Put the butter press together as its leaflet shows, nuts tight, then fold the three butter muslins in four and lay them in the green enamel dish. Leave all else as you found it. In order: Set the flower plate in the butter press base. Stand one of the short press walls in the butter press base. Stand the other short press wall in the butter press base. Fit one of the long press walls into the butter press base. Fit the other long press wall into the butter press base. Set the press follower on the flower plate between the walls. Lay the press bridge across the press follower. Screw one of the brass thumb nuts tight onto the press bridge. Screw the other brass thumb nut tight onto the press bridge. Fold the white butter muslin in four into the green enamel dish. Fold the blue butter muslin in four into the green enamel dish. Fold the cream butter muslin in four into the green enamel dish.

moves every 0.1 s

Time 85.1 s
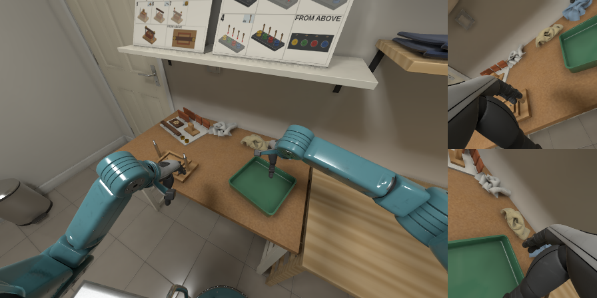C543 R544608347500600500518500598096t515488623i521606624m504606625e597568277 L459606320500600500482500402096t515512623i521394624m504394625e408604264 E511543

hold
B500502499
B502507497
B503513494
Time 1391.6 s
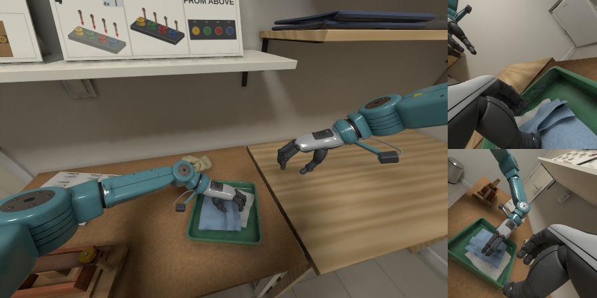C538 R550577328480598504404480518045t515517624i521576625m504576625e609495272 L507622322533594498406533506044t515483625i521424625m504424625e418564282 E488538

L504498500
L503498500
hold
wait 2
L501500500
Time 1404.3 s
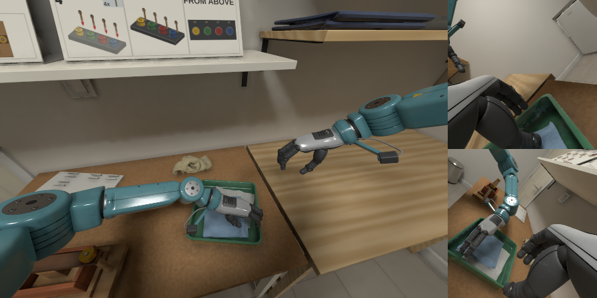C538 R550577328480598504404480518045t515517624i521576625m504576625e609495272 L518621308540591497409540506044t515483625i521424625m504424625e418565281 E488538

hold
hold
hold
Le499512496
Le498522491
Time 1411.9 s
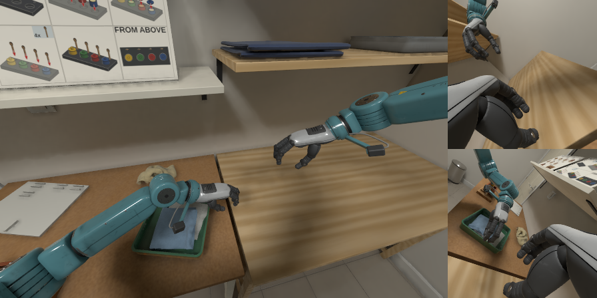C538 R549577334480598504404480518045t515517624i521576625m504576625e607497277 L502613320536592514413538468029t515475624i521431625m504431626e408589264 E488538

L479495508499487500500
L478497508499486501500
L478499508500486501500
L477499509501487500500
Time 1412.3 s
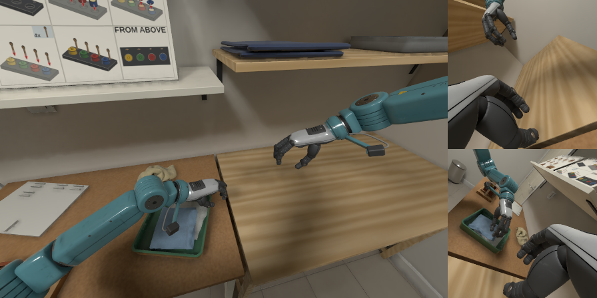C538 R549577334480598504404480518045t515517624i521576625m504576625e607497277 L492611324532593520422538451029t515475624i521431625m504431626e403589259 E488538

L475500509501487500500
L474500509501486499500
L471501510501486499500
L470500511501487499500
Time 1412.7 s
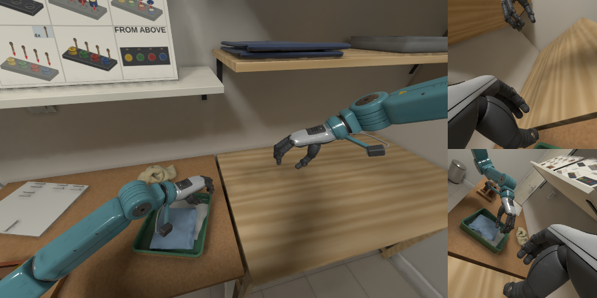C538 R549577334480598504404480518045t515517624i521576625m504576625e607497277 L481611328528592527434539436029t515475624i521431625m504431626e399591252 E488538

L468500511501487500500
L468500511501487500500
L467501512501486499500
L466501513502486499500
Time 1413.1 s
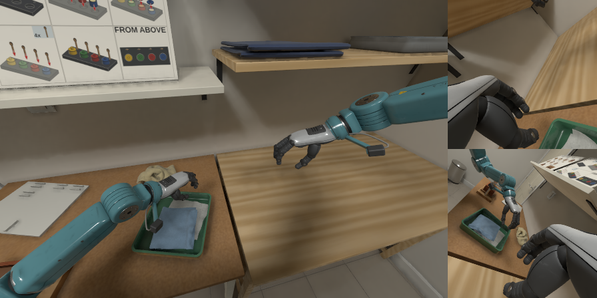C538 R549577334480598504404480518045t515517624i521576625m504576625e607497277 L467611333523591534448541425029t515475624i521431625m504431626e395592247 E488538

L466501513502486499500
L466500513501487499500
L467500513501487500500
L468500513501486500500
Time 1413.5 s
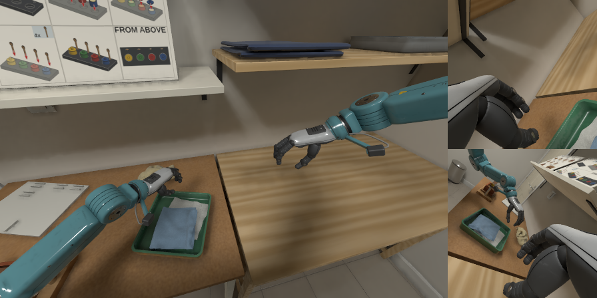C538 R549577334480598504404480518045t515517624i521576625m504576625e607497277 L452611339517590539464543417029t515475624i521431625m504431626e394593242 E488538

L469501514501487500500
L469502514502488500500
L470504514502488500500e500502497
L470507514502488500500
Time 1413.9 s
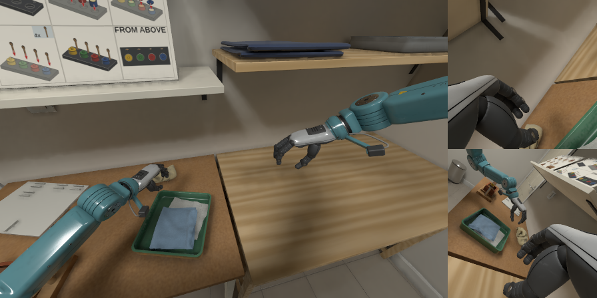C538 R549577334480598504404480518045t515517624i521576625m504576625e607497277 L438612345510589544480545413029t515475624i521431625m504431626e394595240 E488538

L470508515502488500500
L471511514502488500500
L471512514501488500500
L472512514501489500500
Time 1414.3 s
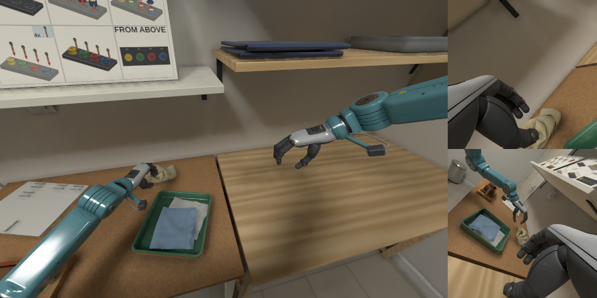C538 R549577334480598504404480518045t515517624i521576625m504576625e607497277 L425617351502588547496547412030t515475624i521431625m504431626e396597240 E488538

L474512514502490501500
L477512512502491501500
L480511511501492500500
L482510510501492500500
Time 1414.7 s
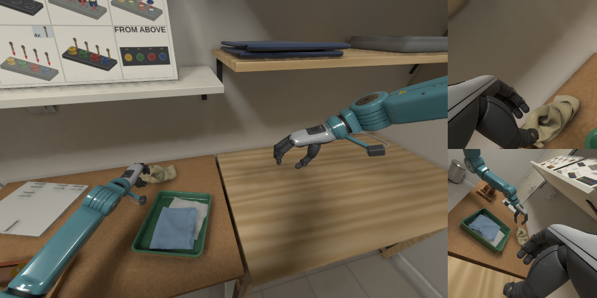C538 R549577334480598504404480518045t515517624i521576625m504576625e607497277 L415621357496587548507549413030t515475624i521431625m504431626e400599242 E488538

L484508509501493500500
L488507507501495500500
L490505505501496500500
L493504504
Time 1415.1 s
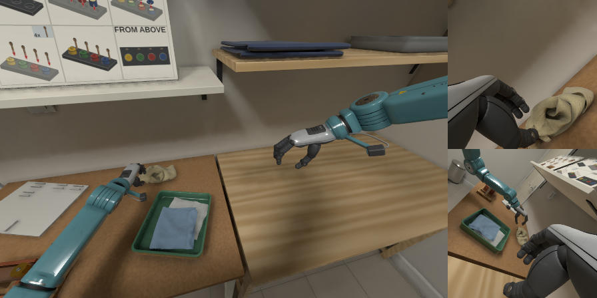C538 R549577334480598504404480518045t515517624i521576625m504576625e607497277 L409625360492587549515550414030t515475624i521431625m504431626e403600244 E488538

L496502502500498501500
hold
L500500500500500500500
hold
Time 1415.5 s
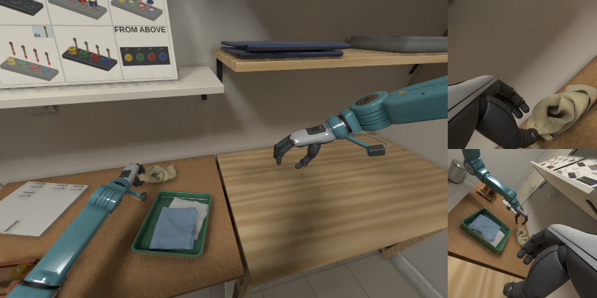C538 R549577334480598504404480518045t515517624i521576625m504576625e607497277 L408625360491587549516550415030t515475624i521431625m504431626e404600244 E488538

hold
L500500501501500500500t500503500i500497500m500497500
L499500503502501499500t500504500i500496500
L499501504502502499500i500497500
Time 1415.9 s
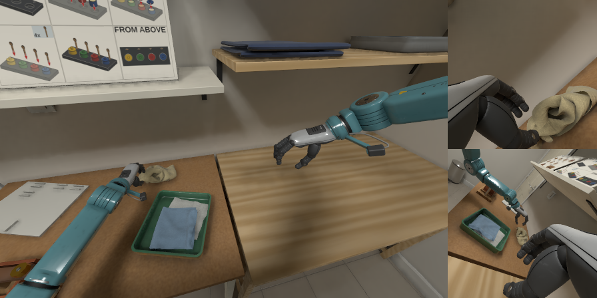C538 R549577334480598504404480518045t515517624i521576625m504576625e607497277 L408625361492586551515551415035t515478624i521428625m504428626e404600244 E488538

L499502505503502499500
L499503507504503498500
L499503508505504497500
L499503508505504498500
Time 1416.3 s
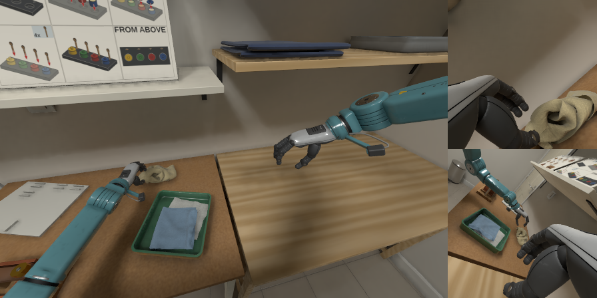C538 R549577334480598504404480518045t515517624i521576625m504576625e607497277 L408626364497583556513556418036t515479624i521428625m504428626e404600245 E488538

L499504507505504498500
L499504507505504498500
L498504507505503497500
L498505507504503497500
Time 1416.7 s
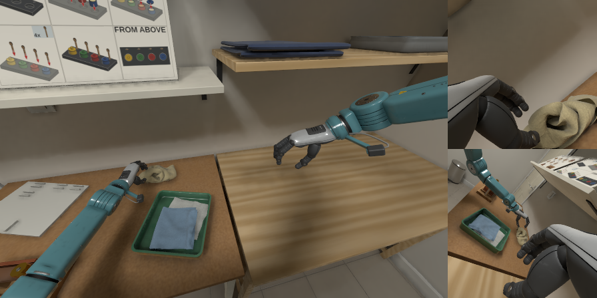C538 R549577334480598504404480518045t515517624i521576625m504576625e607497277 L407628368503579562511561422036t515479624i521428625m504428626e403598247 E488538

L498506507503503498500
L498505507503503498500
L498505507504503498500
L498506506504503497500
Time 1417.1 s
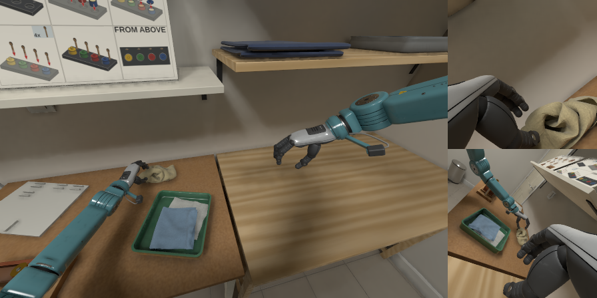C538 R549577334480598504404480518045t515517624i521576625m504576625e607497277 L407630371508575566509565425036t515479624i521428625m504428626e403596250 E488538

L498507506503502498500
L498507505502501499500
L499508504
L499507503
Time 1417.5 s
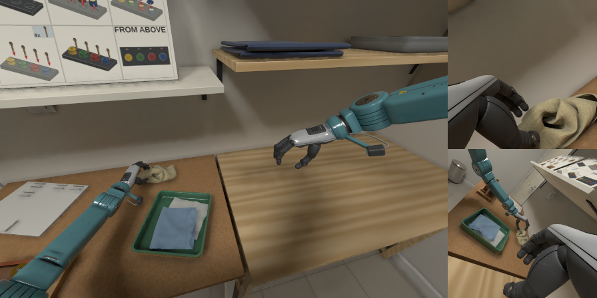C538 R549577334480598504404480518045t515517624i521576625m504576625e607497277 L406633373510573567509567426036t515479624i521428625m504428626e404594254 E488538

L500506502
L501505501
L500503501
hold
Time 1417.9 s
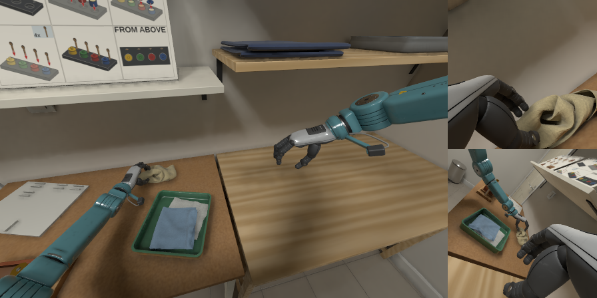C538 R549577334480598504404480518045t515517624i521576625m504576625e607497277 L406635373510573567509567426036t515479624i521428625m504428626e405594255 E488538

L500501500
hold
hold
Li500508500m500508500
Li501507501m500507502
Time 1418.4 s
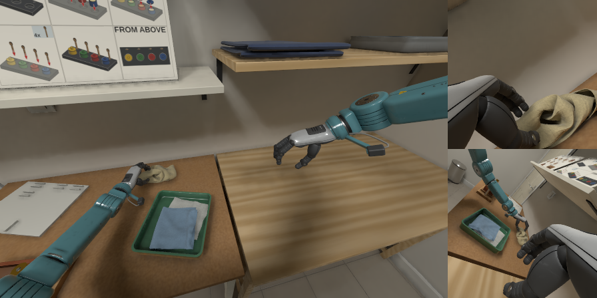C538 R549577334480598504404480518045t515517624i521576625m504576625e607497277 L406635373510573567509567426035t515479624i521429626m504429626e405594256 E488538

Li501507500m500507501
Li500507500m500509500
Li499507500m500510498
Li499507500
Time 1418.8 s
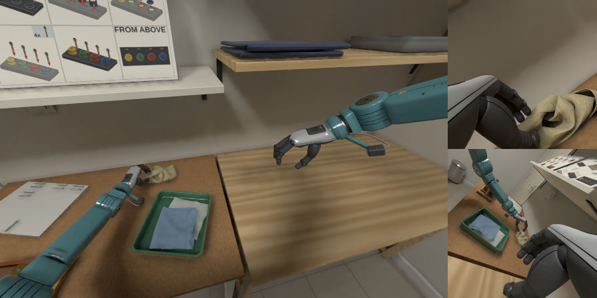C538 R549577334480598504404480518045t515517624i521576625m504576625e607497277 L406635373510573567509567426025t515479624i521439626m504441626e405594256 E488538

Li500506499
hold
hold
L500499500
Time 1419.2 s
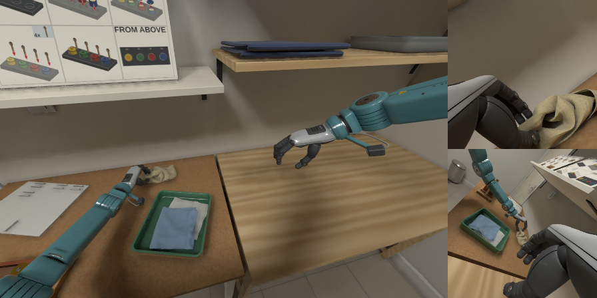C538 R549577334480598504404480518045t515517624i521576625m504576625e607497277 L406635373510573567509567426020t515479624i521444625m504444625e405594256 E488538

L500498500
L500498500
L500498500
L500498499
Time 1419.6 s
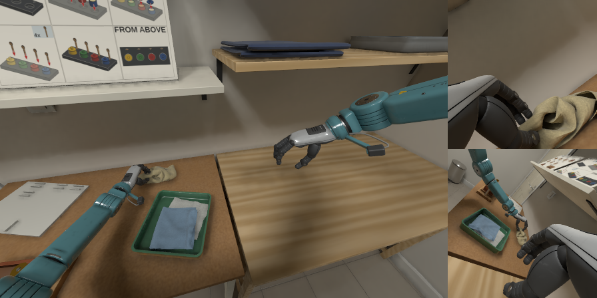C538 R549577334480598504404480518045t515517624i521576625m504576625e607497277 L406634373510573567509567426020t515479624i521444625m504444625e405594255 E488538

L500498499
hold
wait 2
Lt501490500
hold
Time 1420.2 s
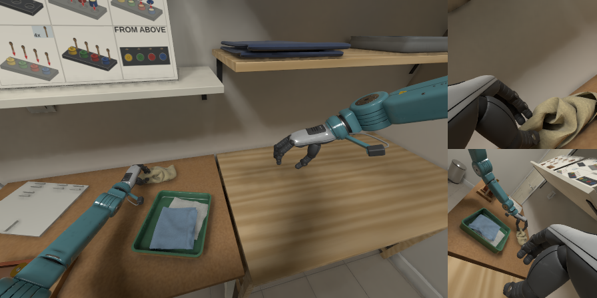C538 R549577334480598504404480518045t515517624i521576625m504576625e607497277 L406634373510573567509567426018t515478624i521444625m504444625e404594255 E488538

hold
hold
hold
hold
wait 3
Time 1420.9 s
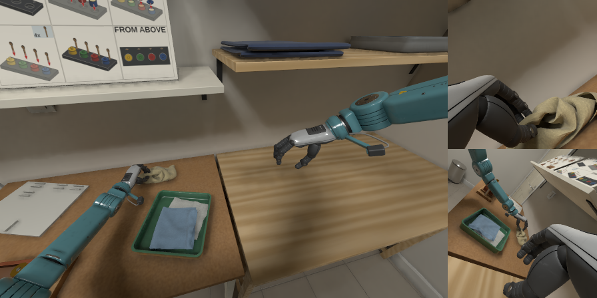C538 R549577334480598504404480518045t515517624i521576625m504576625e607497277 L406634373510573567509567426010t516469624i521444625m504444625e404594255 E488538

Lt502484498i499509496m501513493
Lt504476492m501513492
Lt504476491i499508496m500511493
Lt504475489i499508496m500506494
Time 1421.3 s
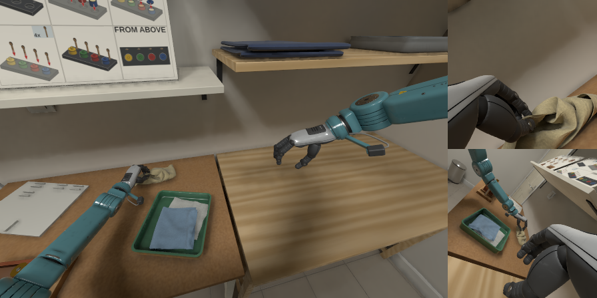C538 R549577334480598504404480518045t515517624i521576625m504576625e607497277 L406634373510573567509567426000t518460623i521446624m504454619e404594255 E488538

Lm500506494
Lm501506494
Li500511495m500507494
Lm500508493
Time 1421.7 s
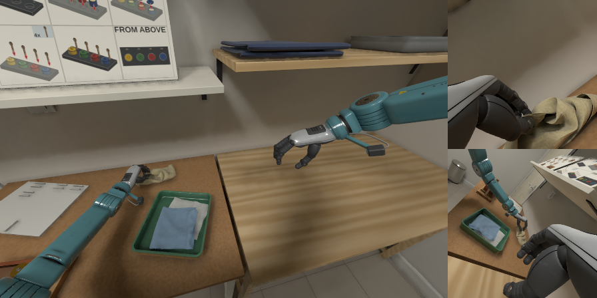C538 R549577334480598504404480518045t515517624i521576625m504576625e607497277 L406634373510573567509567426000t519459623i522445624m505453618e404594255 E488538

Lt503478490
Li498512494m500507493
hold
Li498513494m501506493
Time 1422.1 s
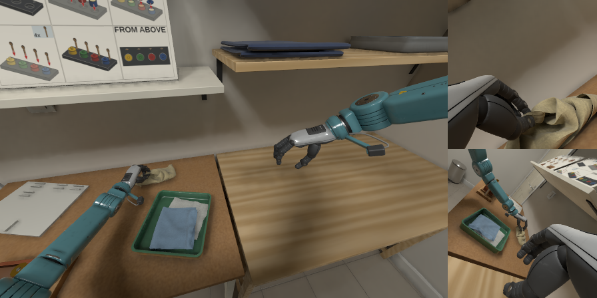C538 R549577334480598504404480518045t515517624i521576625m504576625e607497277 L406634373510573567509567426000t520457623i522443624m505456614e404594255 E488538

Lm500506493
hold
Lm500505494
hold
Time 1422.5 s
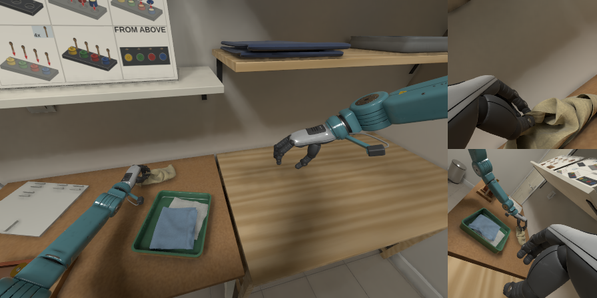C538 R549577334480598504404480518045t515517624i521576625m504576625e607497277 L406634373510573567509567426000t520457623i522443624m505460609e404594255 E488538

hold
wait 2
Lt495505502i499496501m499482516
Lm499483517
Lm499486514
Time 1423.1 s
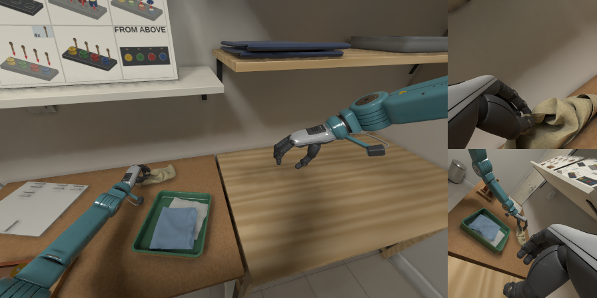C538 R549577334480598504404480518045t515517624i521576625m504576625e607497277 L406634373510573567509567426000t517459624i521440625m505449621e404594255 E488538

Lm500497505
Lm500503501
Li500499500m500505500
Lm500506500
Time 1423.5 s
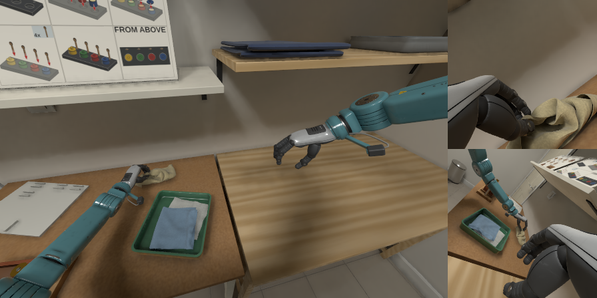C538 R549577334480598504404480518045t515517624i521576625m504576625e607497277 L406634373510573567509567426004t515462624i521439625m504447626e404594255 E488538

Lm500506500
Lt500498499m500501499
Lt501486495i500508498m500503497
Lt503475490i499515495m501506495
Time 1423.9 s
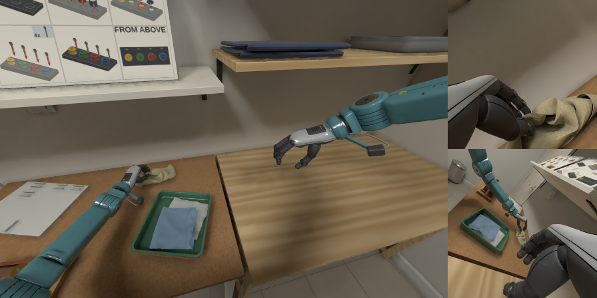C538 R549577334480598504404480518045t515517624i521576625m504576625e607497277 L406634373510573567509567426000t515460624i521440625m504450625e404594255 E488538

Lt503472487i499518493m501510495
hold
hold
Lm500510494
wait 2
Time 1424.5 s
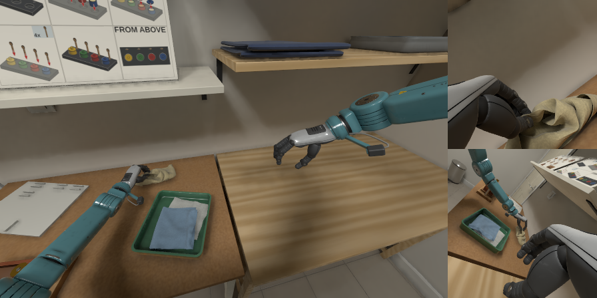C538 R549577334480598504404480518045t515517624i521576625m504576625e607497277 L406634373510573567509567426000t517456623i521443624m506449626e404594255 E488538

hold
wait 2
L500497500500501500500
L500494500
L499489501
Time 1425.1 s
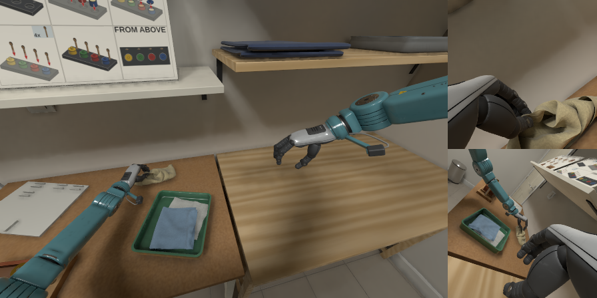C538 R549577334480598504404480518045t515517624i521576625m504576625e607497277 L406632373511573567508567426000t517456623i521443624m506449626e403593255 E488538

L500486501
L501482501
L501480501
L501479501
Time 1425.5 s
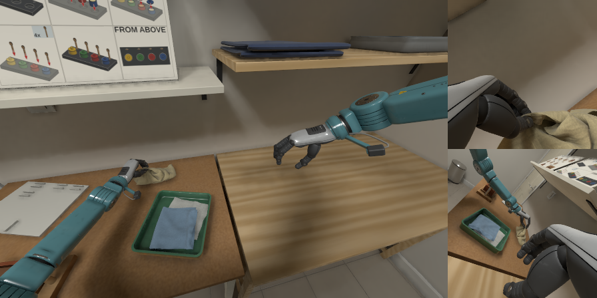C538 R549577334480598504404480518045t515517624i521576625m504576625e607497277 L406624374511573567508567426000t517456623i521443624m506449626e400592253 E488538

L501479501
L502479501499501499500
L503479501
L503480500499500500500
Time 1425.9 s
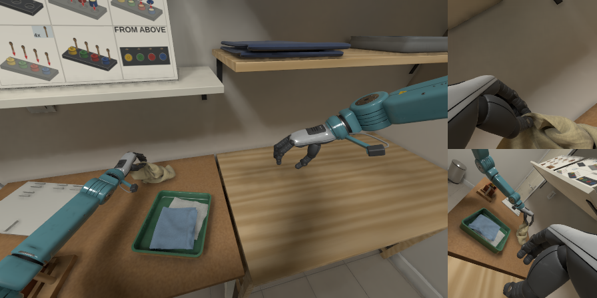C538 R549577334480598504404480518045t515517624i521576625m504576625e607497277 L408616374512574566508566425000t517456623i521443624m506449626e397589253 E488538

L504479500
L504479500
L505480501499501500500
L506480501
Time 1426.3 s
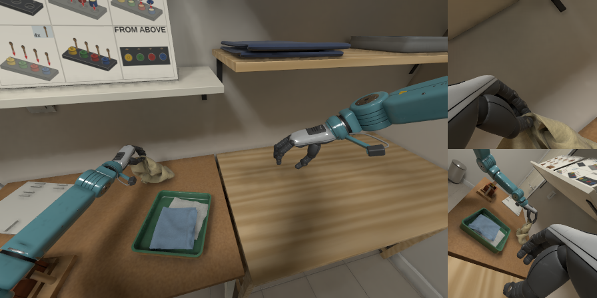C538 R549577334480598504404480518045t515517624i521576625m504576625e607497277 L409607374512575565508565424000t517456623i521443624m506449626e394587253 E488538

L506479500499500500500
L506480500
L507480500
L507482501
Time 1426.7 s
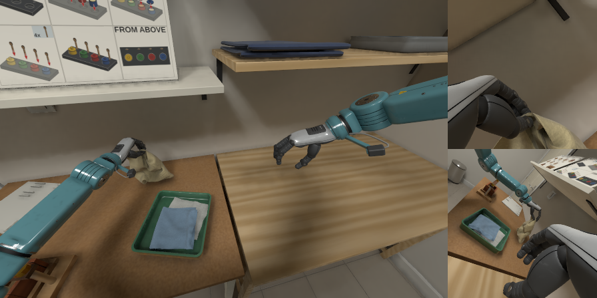C538 R549577334480598504404480518045t515517624i521576625m504576625e607497277 L412598374512575565508564424000t517456623i521443624m506449626e393584254 E488538

L506485501499500500500
L504489500
L503493500
L502496500
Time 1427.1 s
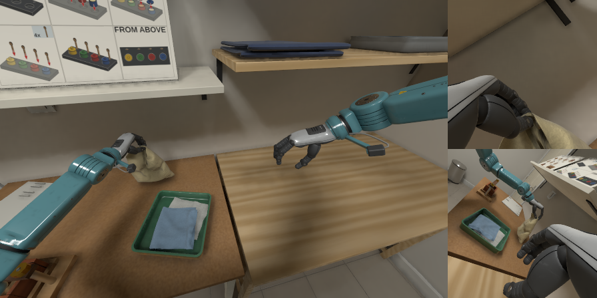C538 R549577334480598504404480518045t515517624i521576625m504576625e607497277 L414594374512576564508564423000t517456623i521443624m506449626e392583255 E488538

hold
hold
hold
hold
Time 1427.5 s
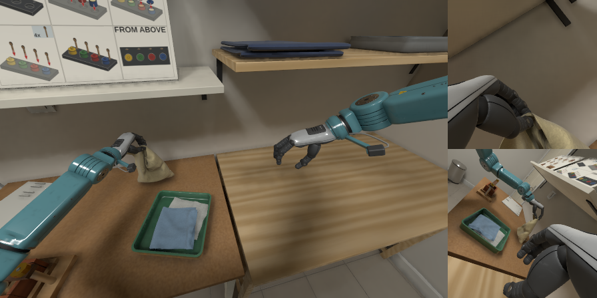C538 R549577334480598504404480518045t515517624i521576625m504576625e607497277 L414594374512576564508564423000t517456623i521443624m506449626e392583255 E488538

hold
hold
hold
hold
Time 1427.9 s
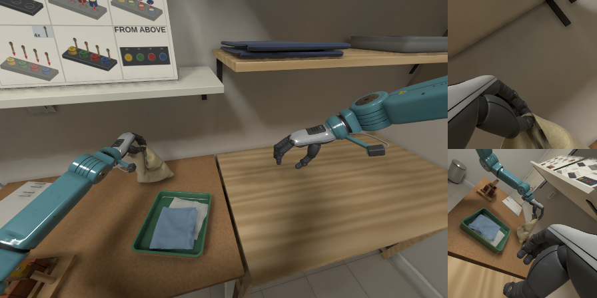C538 R549577334480598504404480518045t515517624i521576625m504576625e607497277 L414594374512576564508564423000t517456623i521443624m506449626e392583255 E488538

hold
hold
hold
hold
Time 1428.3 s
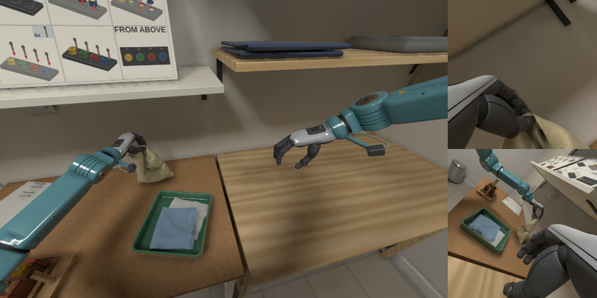C538 R549577334480598504404480518045t515517624i521576625m504576625e607497277 L414594374512576564508564423000t517456623i521443624m506449626e392583255 E488538

hold
hold
hold
hold
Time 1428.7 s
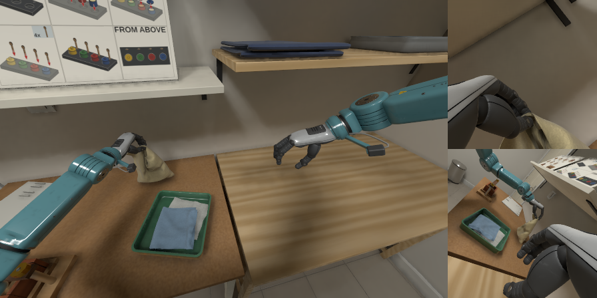C538 R549577334480598504404480518045t515517624i521576625m504576625e607497277 L414594374512576564508564423000t517456623i521443624m506449626e392583255 E488538

hold
hold
hold
hold
hold
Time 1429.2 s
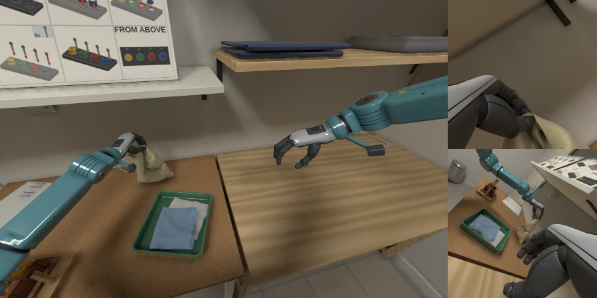C538 R549577334480598504404480518045t515517624i521576625m504576625e607497277 L414594374512576564508564423000t517456623i521443624m506449626e392583255 E488538

hold
hold
hold
Lm499493500
hold
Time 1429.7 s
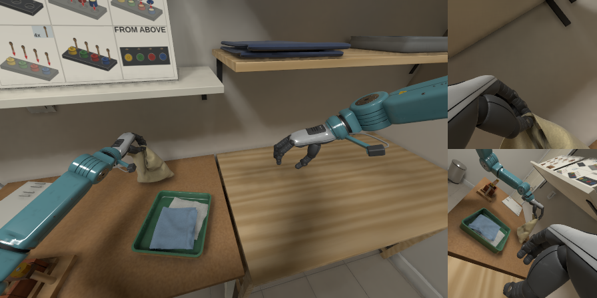C538 R549577334480598504404480518045t515517624i521576625m504576625e607497277 L414594374512576564508564423000t517456623i521442624m505448625e392583255 E488538

Lm499493500
Lm499493499
Lm500493499
Lm500492499
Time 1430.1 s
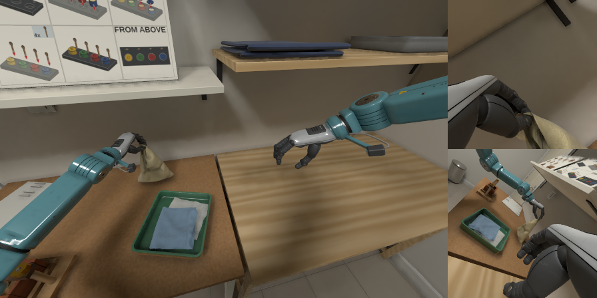C538 R549577334480598504404480518045t515517624i521576625m504576625e607497277 L414594374512576564508564423000t515453622i521441625m504437625e392583255 E488538

Lm500490500
hold
hold
hold
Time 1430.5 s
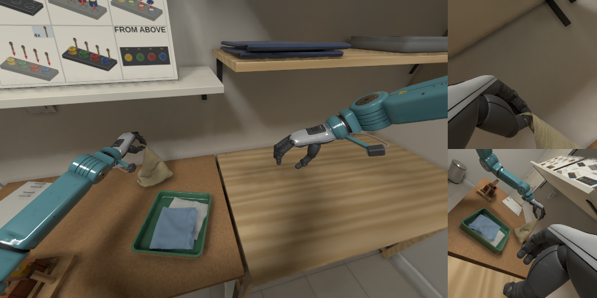C538 R549577334480598504404480518045t515517624i521576625m504576625e607497277 L414594374512576564508564423002t514451621i521441625m504428625e392583255 E488538

hold
hold
hold
hold
